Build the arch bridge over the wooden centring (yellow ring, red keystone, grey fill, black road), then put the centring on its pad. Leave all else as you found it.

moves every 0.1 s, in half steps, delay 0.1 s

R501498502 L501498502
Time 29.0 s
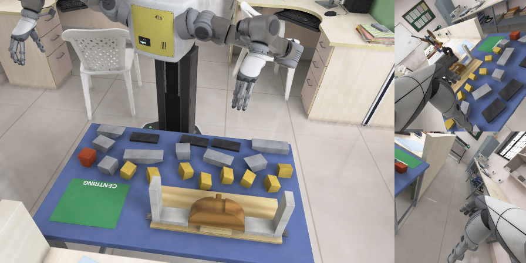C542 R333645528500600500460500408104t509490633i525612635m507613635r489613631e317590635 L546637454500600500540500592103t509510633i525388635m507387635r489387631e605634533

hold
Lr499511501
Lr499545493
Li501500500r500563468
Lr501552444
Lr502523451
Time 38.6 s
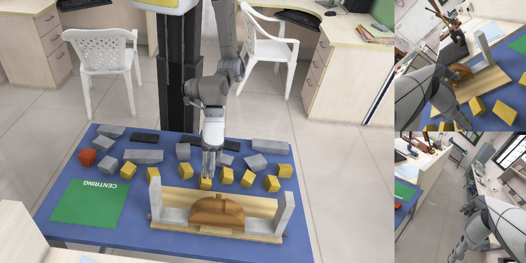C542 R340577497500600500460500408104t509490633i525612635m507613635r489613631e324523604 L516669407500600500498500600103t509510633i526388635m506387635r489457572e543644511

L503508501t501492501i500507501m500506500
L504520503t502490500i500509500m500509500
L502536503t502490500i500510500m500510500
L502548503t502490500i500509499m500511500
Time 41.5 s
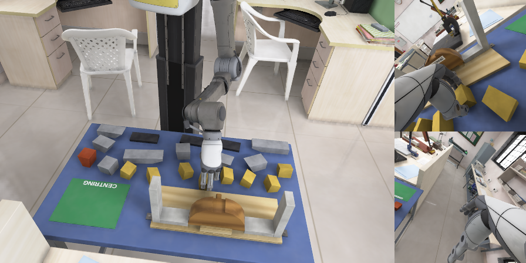C542 R340577497500600500460500408104t509490633i525612635m507613635r489613631e324523604 L516693407500600500498500600042t514478634i525419635m507419635r489457568e540645516

L501498502t501478495r500499497
L501492502t501478495r500499497
L503480501t501478495r500499497
L503458501t501478495r500499497
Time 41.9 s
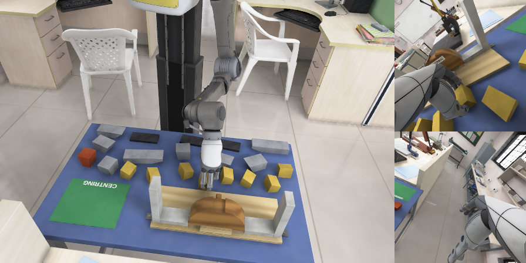C542 R340577497500600500460500408104t509490633i525612635m507613635r489613631e324523604 L516693407500600500498500600042t514478634i525420636m507420635r489456564e540646517

L502438499t501477495
L500418496498502501500t501477495r500499498
L493408488t501477495r500499499
L481416465500504500500t501477495r500499499
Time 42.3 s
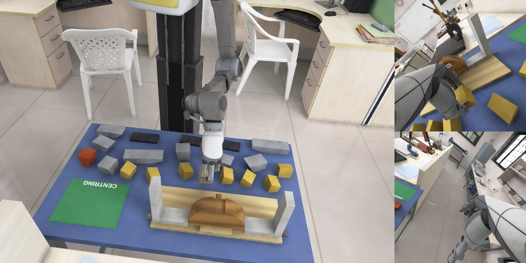C542 R340577497500600500460500408104t509490633i525612635m507613635r489613631e324523604 L516681407500600499498501600042t514479634i525420636m507420635r489455561e542645515

L467430441502506499500t501477494
L457454423502508499500t501477494
L451476415501508502500t501477494e472470408
L450496413500508500500t501477495e469468414
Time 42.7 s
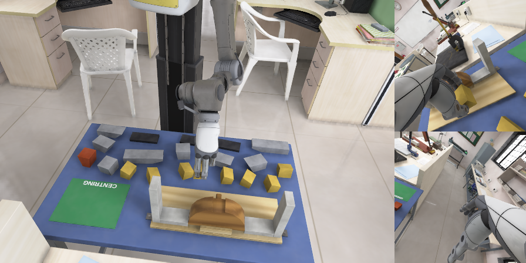C542 R340577497500600500460500408104t509490633i525612635m507613635r489613631e324523604 L509666395500600500502500600042t514478634i525420636m507420635r489454560e539641499

L451510415498506501500t501477495
L457532423498506501500t501477495
L465552437498506501500t501477494
L482560460t501477494
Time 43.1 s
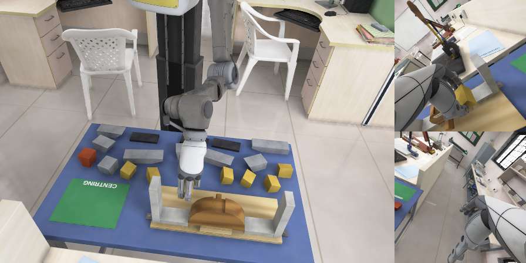C542 R340577497500600500460500408104t509490633i525612635m507613635r489613631e324522604 L499669377500600501507499600042t514479634i525420636m507420635r489454560e531635483

L497558481498502501500t501477495
L506544494498502501500t501477495
L509526500t501477495
L508510502t501477495
